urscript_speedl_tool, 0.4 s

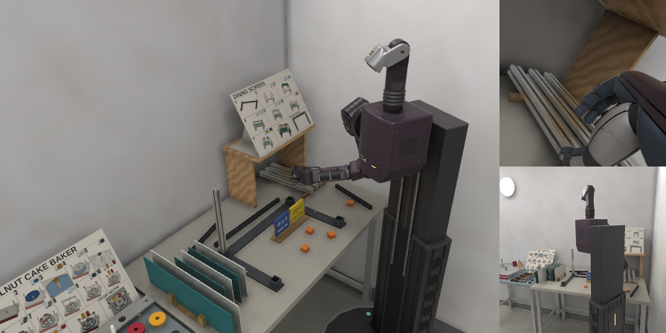R 137 1063 1715, -22 87 44, 3 -44 90, 36, tips 12 15 104, 18 64 105, 3 63 105, -11 64 102, -23 66 92. Base. Camera 1157, -3 50 87, 100 7 0

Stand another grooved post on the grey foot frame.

speedl(in_tool([-0.061, 0.121, 0.070, 0.25, 0.01, 0.65]), a=5)
rq_move(141)
set_thumb([0.000, 0.000, 0.000])
set_index([0.000, 0.000, 0.000])
set_middle([0.000, 0.000, 0.000])
set_ring([0.000, 0.000, 0.000])
set_little([0.000, 0.000, 0.000])
set_base([0.000, 0.000, 0.000])
